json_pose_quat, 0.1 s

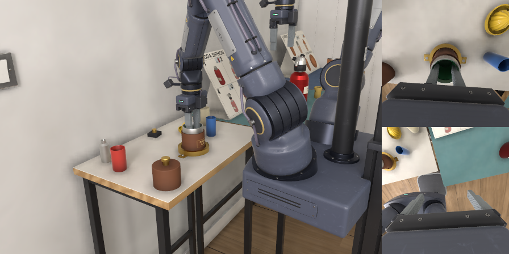R 298 -249 1134, 0 0 -100, 0 -100 0, 110. L 409 112 898, -1 0 -100, 14 -99 0, 31. Base. Camera -310 866 1277, 65 -68 -34, -73 -68 -4
{"right": {"position": [0.298, -0.249, 1.134], "rotation": [0.000, -1.000, 0.001, 0.001], "gripper": 0.110}, "left": {"position": [0.409, 0.112, 0.898], "rotation": [0.001, -0.998, -0.069, 0.003], "gripper": 0.031}, "base": [0.000, 0.000, 0.000]}

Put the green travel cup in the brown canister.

{"right": {"position": [0.299, -0.249, 1.134]}, "left": {"position": [0.410, 0.112, 0.895], "rotation": [0.000, -0.998, -0.069, 0.001], "gripper": 0.034}}
